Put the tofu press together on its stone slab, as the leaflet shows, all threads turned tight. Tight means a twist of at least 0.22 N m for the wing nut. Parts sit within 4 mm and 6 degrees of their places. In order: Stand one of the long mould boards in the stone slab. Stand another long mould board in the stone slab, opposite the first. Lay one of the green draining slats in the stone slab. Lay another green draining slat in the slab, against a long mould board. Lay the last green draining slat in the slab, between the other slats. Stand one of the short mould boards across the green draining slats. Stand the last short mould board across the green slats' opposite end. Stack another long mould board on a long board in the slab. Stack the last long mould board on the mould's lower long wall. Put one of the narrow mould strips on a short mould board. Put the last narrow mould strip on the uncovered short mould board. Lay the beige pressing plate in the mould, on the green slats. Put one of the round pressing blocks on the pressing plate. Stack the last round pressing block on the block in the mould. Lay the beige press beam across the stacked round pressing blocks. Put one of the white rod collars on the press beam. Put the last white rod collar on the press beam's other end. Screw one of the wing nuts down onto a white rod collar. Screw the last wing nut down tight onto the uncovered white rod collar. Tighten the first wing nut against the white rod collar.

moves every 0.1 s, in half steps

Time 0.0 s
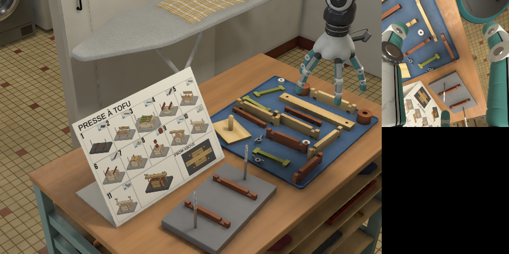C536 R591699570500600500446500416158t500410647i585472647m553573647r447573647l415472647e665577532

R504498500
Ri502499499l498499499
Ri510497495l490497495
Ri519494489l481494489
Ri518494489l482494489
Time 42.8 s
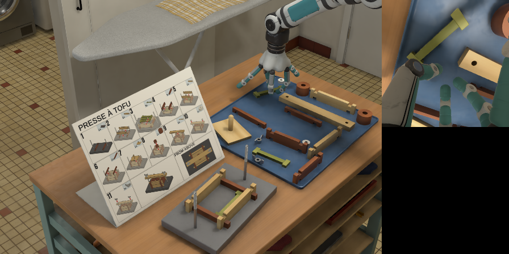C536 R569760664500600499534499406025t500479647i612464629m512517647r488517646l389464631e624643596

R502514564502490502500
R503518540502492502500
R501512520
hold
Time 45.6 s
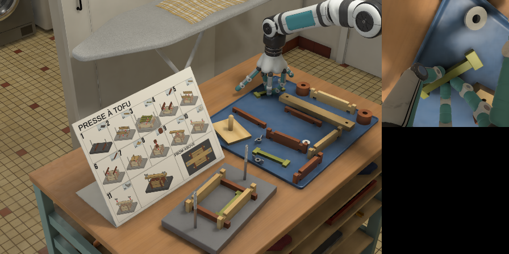C536 R569769674500600500540500409015t500485647i612464629m509513647r491513647l389464631e625664599

Rt500501499m499499499
Rt500504497i499500501m498496497r501498498l499500499
Rt500508495i495502504m496494496r503496496l503501502
R500480496500502500500i494502505m497495497r502496497l506502505
R500458490500504500500i494502505l507502506
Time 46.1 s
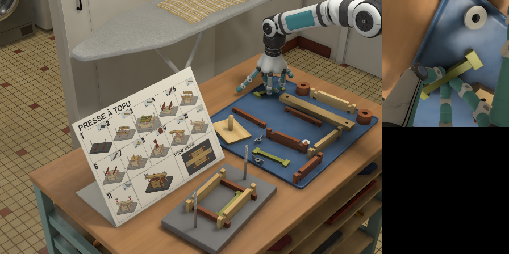C536 R569768673500600500540500408012t500486646i609465632m507512646r492512645l394466635e625663599

R491440468500516500500i494502505l505501504
R480434435500532500500i494502505
R471440409500544500500i494502504m499495497l502501501
R466456393500554500500i494502504l502501501
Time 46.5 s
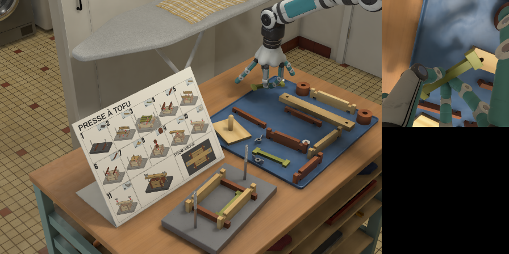C536 R564755661500600500519500402012t500486646i602467638m508512646r492512646l399467639e622640594

R462464385500558498500i493502504m499494498
R462466383498560498500i493502504r500496499l504501503
R462468385498560500500i493502504l506502503
R462468387500560500500i494502503m499494497r500495498l504501502
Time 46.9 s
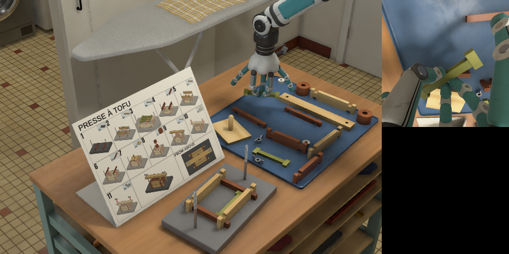C536 R555748635500600501473501404012t500486646i594469642m508512647r492513646l403468642e617624582

R462468385498560500500i495502503l501500500
R462468385498560500500l503501501
R462468385498560500500
R462468385498560500500l504502502
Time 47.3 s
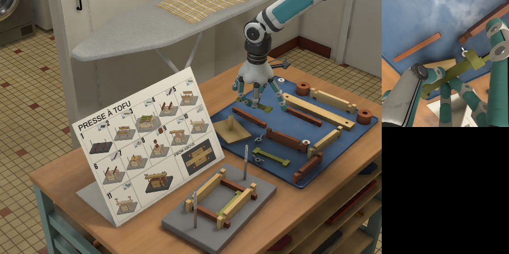C536 R546741610500600500433501426012t500486646i590471645m508512646r492512646l407470643e614614568

R464468387500560500500l504501502
R464468387500560500500
R462468387498560500500
R462468387498560500500
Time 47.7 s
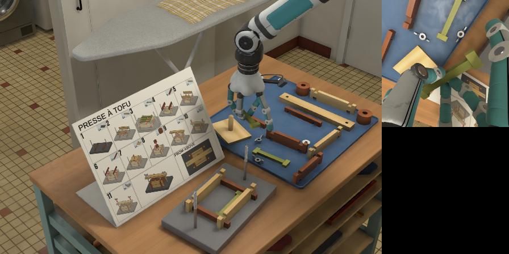C536 R537734584501600501407501463012t500486646i589471645m508512646r492512646l411471645e612608555

R464468387498560502500
R464468387500560502500
R464468387500560500500
R462468385498560500500m500494498
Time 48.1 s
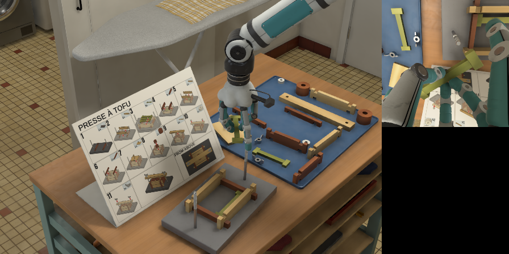C536 R528728558500600501400500509012t500486646i589471645m508512646r492512646l411471645e610606542

R462472385498560500500
R464478387498560500500
R467512399500552502500
R473554417500544502500
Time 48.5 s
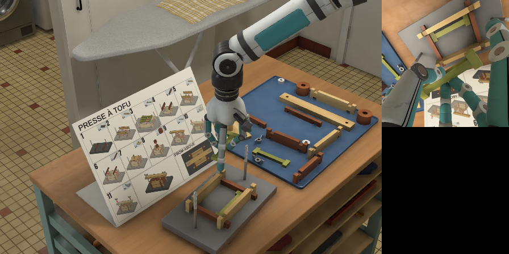C536 R519725534500600501414500550012t500486646i589471645m508512647r492512646l411471645e606609531

R486590449498528500500
R497606482
R504600498498502502500
R504584502
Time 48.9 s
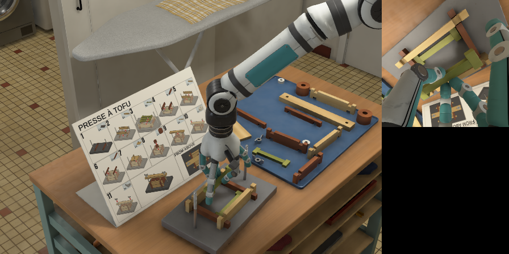C536 R517747527501600500421501561012t500486646i589471645m508512647r492512646l411471645e598622528

R504564502500500502500m500493497r499495498
R504548502
R504526500
hold
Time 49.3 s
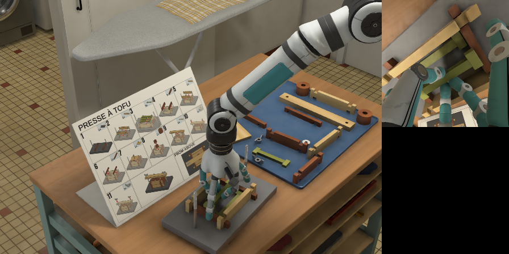C536 R517758527501600500421501561012t500486647i589471645m508511646r492512646l411471645e595630528

hold
hold
hold
R502498502
R504496504
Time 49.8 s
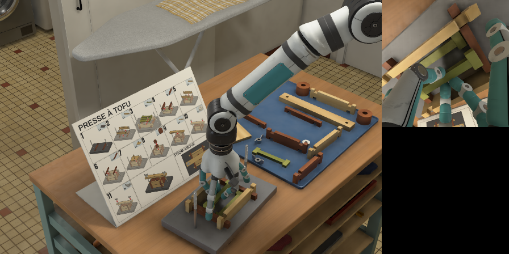C536 R517758527500600500421500561012t500486647i589471645m508511646r492512646l411471645e595630528

R504496504
hold
hold
Rm501494497r499496499
R504500500500502500500
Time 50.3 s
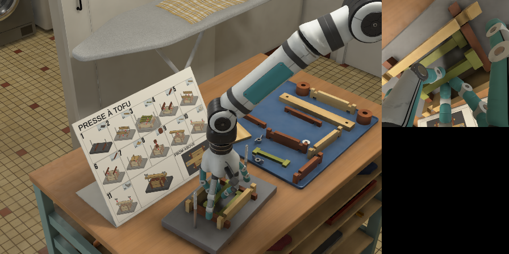C536 R517758527500600500421500561012t500486647i589471645m508511646r492512646l411471645e595629528

R506502500500504500500
R504504500
R504508500
R504510500
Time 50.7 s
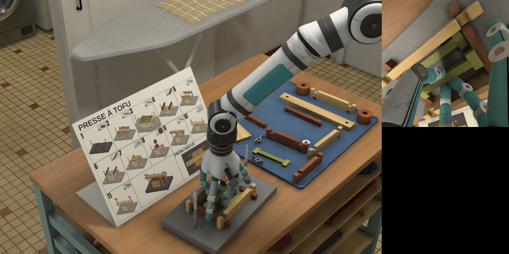C536 R517760527501600500422501562012t500486647i589471645m508511646r491512646l411471645e595630528

R502508500
R502508500
R502508502
R502508502
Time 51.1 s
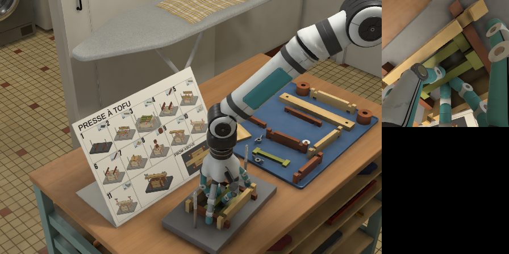C536 R517762527501600500422501562012t500486647i589471645m508511646r491512646l411471645e594632528

R502508500
R504508500
R504504500
hold
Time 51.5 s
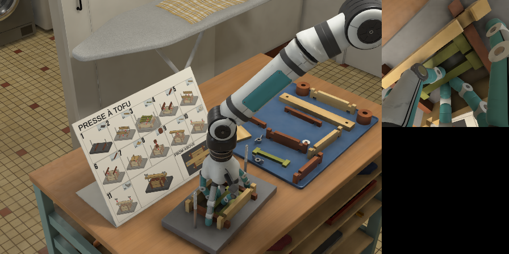C536 R517764527500600500422500562012t500486646i589471645m508512646r492512646l411471645e594633528

hold
Rt500504498m501497499r499498499
R504500500t500500501m500499500r500499500
Rt500499500m500501500r499500500
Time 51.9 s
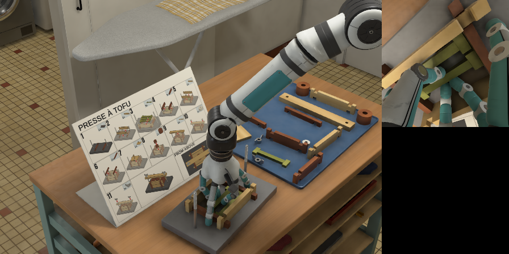C536 R517764527500600500422500562014t500486647i589471645m508513646r492513646l411471645e594634528

Rm501500500r499500500
R504500500t500498500m501500500r499501500
R504498500t500498500m502501500r498501500
R504496500t500498500
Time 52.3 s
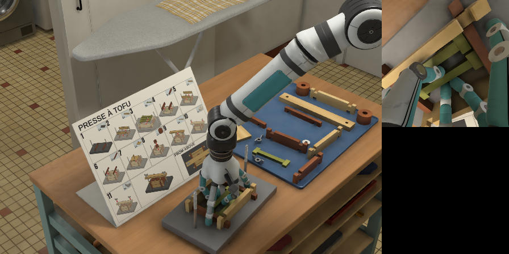C536 R517764527500600500422500562016t500484646i589471645m509513646r490514646l411471645e594633528

R504490500t500498500
R504468502m502501500
R504444502i504499498m501500500r501499500l496499498
R502416500i512496493r501500500l488496493
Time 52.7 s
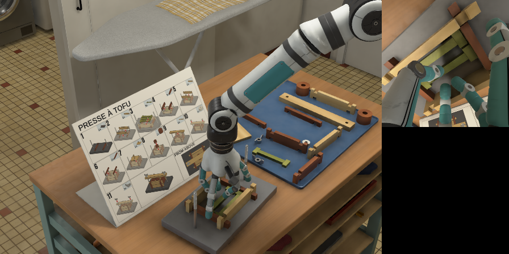C536 R517755527500600500422500562018t500483646i591471645m511514646r490514646l409470644e596629528

R504396500500498500500t500499500i517494489m500501500r500500501l487496492
R504388498502482504500i517494489r499500500l487496492
R506400496504460508500i512496491r499500500l489497492
R506450492506440510500i507498494l490497493
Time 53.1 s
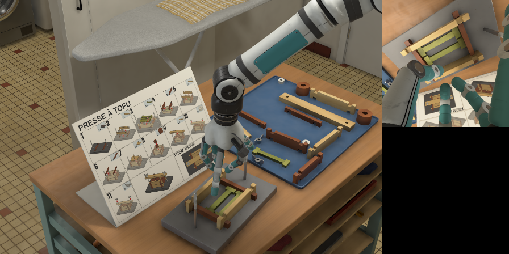C536 R517733527495600501411495544020t500482646i609465632m511515646r489514646l394466635e603613528

R506502490508426514500i504499496l493498494
R504532490505422518500l495498496
R506536492501422518500i502499498
R508534496497430516500
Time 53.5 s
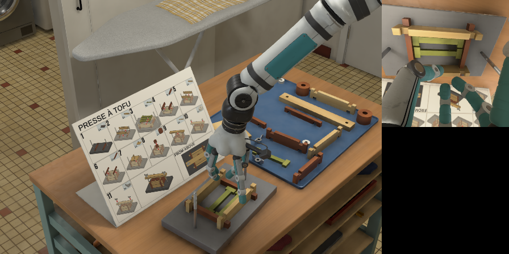C536 R518740524483598498402482487020t500482646i612464629m511515646r489514646l387463629e605610527

R506530496498438514500
R506530496496442512500
R506530496494446512500
R504528496494448512500
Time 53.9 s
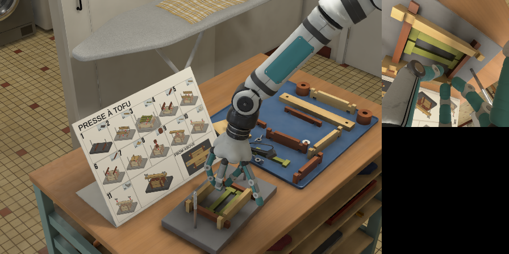C536 R518747523477596485419473449020t500482646i613463629m511515646r489514646l387463629e604612530

R504534496494448510500
R504548496494450510500
R504558496494458508500
R504552500496476504500
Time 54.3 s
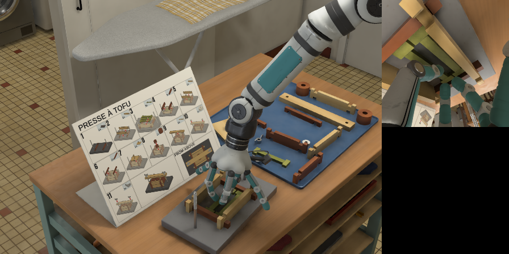C536 R519759522479594474441466426020t500482646i613463629m511515646r489514646l387463629e599621534

R500534502
R496514506
R490502510
R488498514
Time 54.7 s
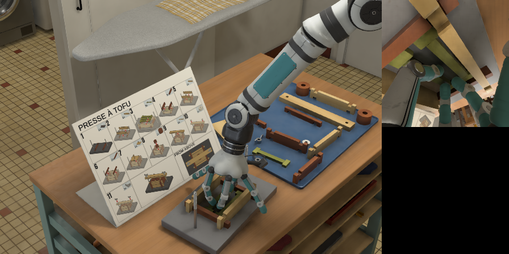C536 R517762523479594473442466426020t500482646i613463629m511515646r490514646l387463629e597626535

R485496516
R485498516
R488498512
R494498508
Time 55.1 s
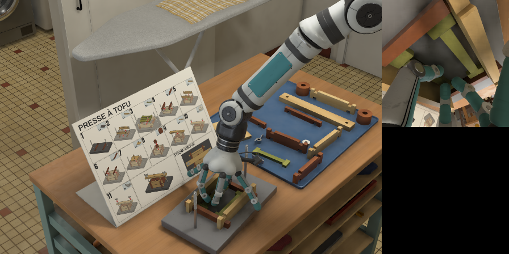C536 R513762526479594473442466426020t500482646i613463629m511515646r489514646l387463629e596628536

R496496506
hold
hold
R504492498
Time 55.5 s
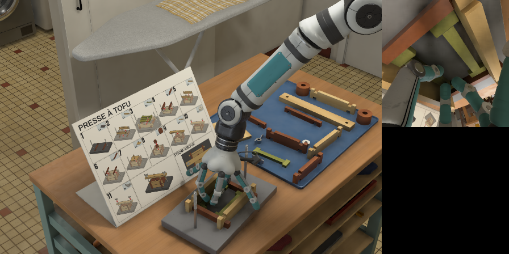C536 R513762526479594473442466426020t500482646i613463629m511515646r490514646l387463629e596629537

R506484498t500504500m498497500r502497500
R506468498506500496500
R504450498512500490500t500504500m497497500r503496500
R502424496519498485500t500504500m497496500r503496500
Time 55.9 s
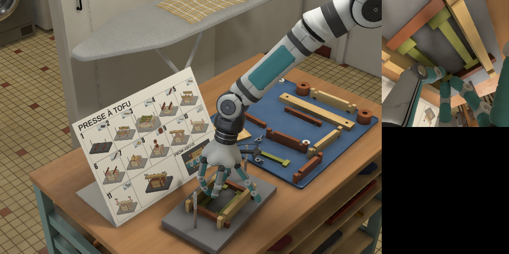C536 R513756526482596477441471424013t500486646i613463629m509512646r491512646l387463629e598624535

R508404500525496481500t500501500m500499500r501499500
R530396513529484481500t500504498i498501503m498497498r502497498l501501501
R553402528529468483500t500501500i500500501m499498500r501499500l500500499
R583432543520452489500t500502499i499500501m498498499r502498499l501500500
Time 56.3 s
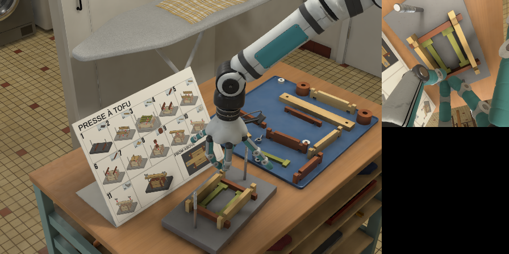C536 R519735529496600496450494414007t500489645i612464630m508510646r493509646l388464630e604611530

R602464551510440494500t500504498i496501504m497496498r503496498l505502504
R612484558504436496500t500500501i501500499m499500500r501500500l499500499
R614492558502434498500t500500501i502499498m499500500r501500500l499500499
R612494558502434498500t500502499i500500499m497498498r503498498l501500501
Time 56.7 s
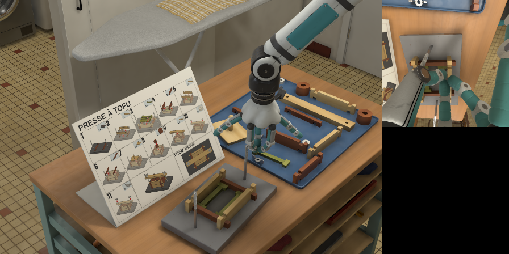C536 R545730543499600500502500400005t500490646i612464630m507508646r493508646l389464630e617597535

R612494556502434498500t500499501i502500498m499501501r500501501l499499499
R612496556500434498500m499501501
R612498558500434500500r500502501l498499498
R608512556500436500500l498500499
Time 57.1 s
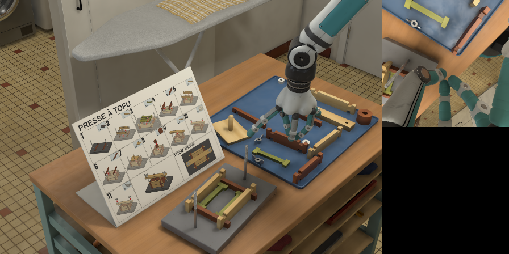C536 R570730555499600499550500413006t500489647i613464629m507509647r493509647l388463629e630587540

R602532551502440498500
R575562539502456498500
R545586524500472500500
R522590511500486500500
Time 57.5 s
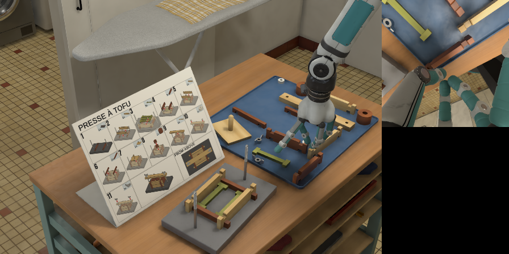C536 R584745563500600499573500432007t500489647i613464629m507509647r493509647l387463629e628590547

R510578504
R504558500502500500500
R504540500
R502520500
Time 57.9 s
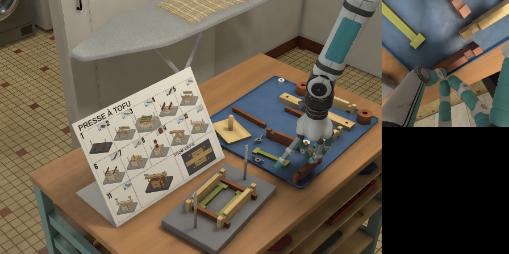C536 R584758563500600500574500432007t500489647i613464629m507509647r493509647l387464629e618599551

hold
hold
R506500498
R506504498500502500500
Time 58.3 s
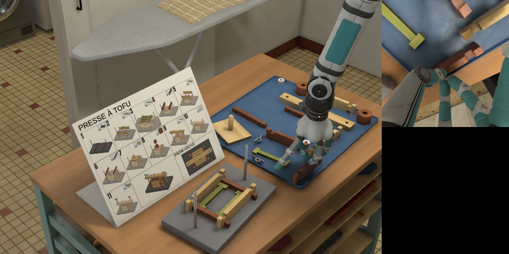C536 R584758563500600500573500432007t500489647i613464629m507509647r493509647l387464629e618599551

R504510500
R502514500
hold
R504502500
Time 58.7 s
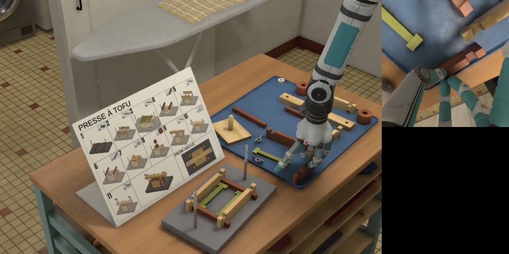C536 R584760562500600500573500432007t500489647i613464629m507509647r493509647l387464629e616601551

hold
hold
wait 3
R502500500498498500500
hold
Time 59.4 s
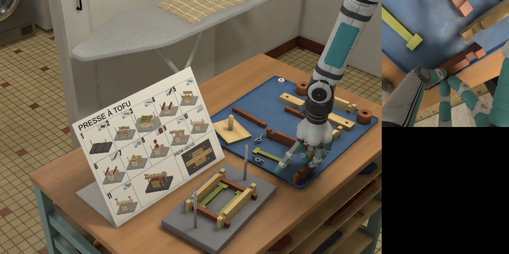C536 R584760562500600500573500432007t500489647i613464629m507509647r493509647l387464629e616601551

R506500502500500500500t500499500
R510500508
R516500515
R519500519t500499500
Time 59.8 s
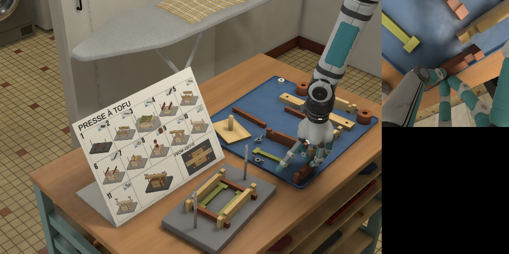C536 R586761564500600500573500432007t500489647i613464629m507509647r493509647l387464629e617601553

R521500521
R523500521
R521500521
R521500521
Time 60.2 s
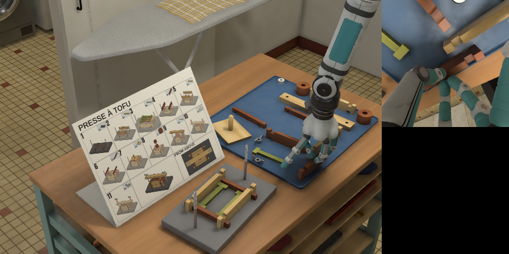C536 R590761569500600500573500432007t500489646i613464629m507510647r493509647l387464629e618601556

R519500519
R515500517
R512500510
hold
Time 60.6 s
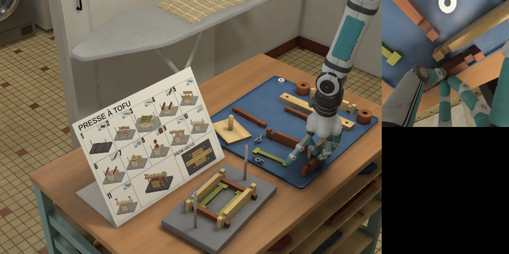C536 R593761572500600500573500432007t500489646i613464629m507510647r493509647l387464629e620601559

hold
hold
R502484500t500496501m502502500r499503500
R502472502500502500500t500492501m504505500r497506500
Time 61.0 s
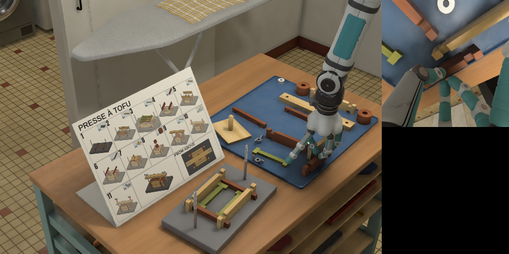C536 R593759572500600500573500432010t500486647i613464629m508510647r492510647l387464629e621600558

R500468502500512500500t500491500m505507500r496507500
R496472502500524500500t500494500
R490482504500544500500t500498500
R486490504500562500500
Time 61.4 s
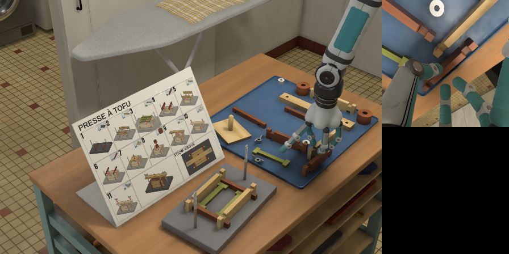C536 R592754572500600500553500415024t500479647i613464629m512516647r489516647l387464629e624596557

R484496505500572500500r499501500
R482500505500576500500
R482502505500580500500
R482502505500580500500
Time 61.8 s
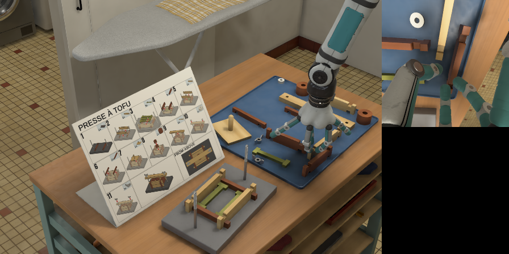C536 R587754574500600500496500400025t500479647i613464629m512517647r488517647l387464629e622597556

R484500505500580500500
R482500505500580502500
R482500505500580502500
R482502505500580500500
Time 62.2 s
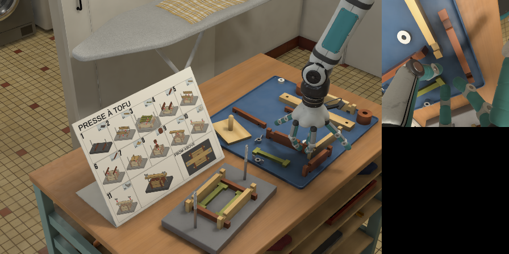C536 R582755575500600500439500421025t500479647i613464629m512517647r488517647l387464629e621599557

R482502505500580500500
R482500505500580500500
R482500505500580500500
R484500505500580500500
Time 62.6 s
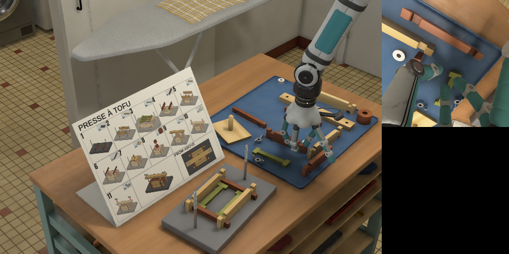C536 R578755576500600500404500471025t500479647i613464629m512517647r488517647l387464629e619601557

R482500505500580502500
R482502505500580502500
R482502505500580500500
R484500505500580500500
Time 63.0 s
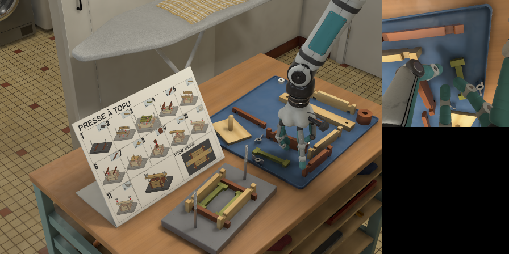C536 R574756577500600500403500524025t500479647i613464629m512517647r488517647l387464629e617603557

R482500505500580500500
R484500505500578500500
R482500505500578502500
R482500505500580502500
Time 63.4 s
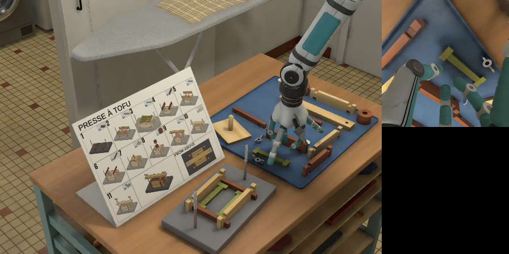C536 R569757578500600500441500581025t500479647i613464629m512517647r488517647l387464629e615605557

R482500505500580500500
R484500505500580500500
R482500505500580502500
R482502505500580502500
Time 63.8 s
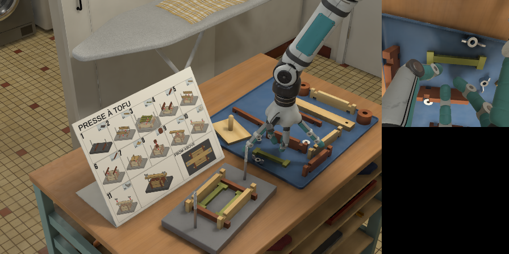C536 R564757579500600500499500600025t500479647i613464629m512517647r488517647l387464629e613607557

R484502505500578500500
R486502506500572500500
R486508506500562502500
R488516504500552502500
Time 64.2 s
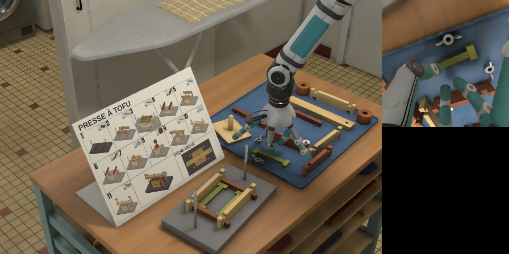C536 R560758580500600500544500590025t500479647i613464629m512517647r488517647l387464629e612610558

R494524502500536500500
R500530502500518500500
R500518502500506502500
R502504500
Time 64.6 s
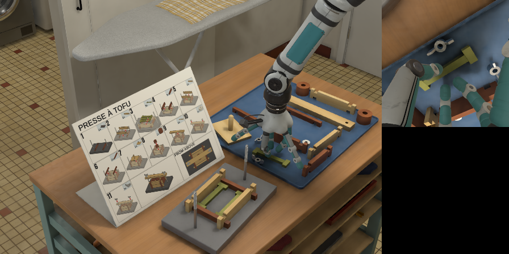C536 R559764581500600500560500580025t500479647i613464629m512517647r488517647l387464629e609614559

R504498500500500500500
hold
hold
R504510500
R504520500
